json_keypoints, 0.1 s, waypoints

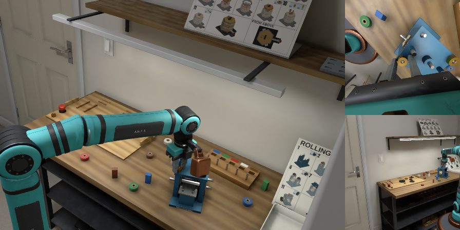R 561 -190 162, 0 0 -100, 97 -24 0, 30. Base. Camera -253 -735 1014, 68 51 -53, 64 -77 9
{"arm": {"points": [561.2, -190.8, 282.2, 536.8, -184.2, 162.2, 585.4, -196.3, 162.1]}, "base": [0.0, 0.0, 0.000]}

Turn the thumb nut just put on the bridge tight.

{"arm": {"points": [561.2, -191.0, 282.5, 536.3, -195.2, 162.5, 585.5, -185.7, 162.5]}, "base": [-0.3, 0.4, 0.000]}
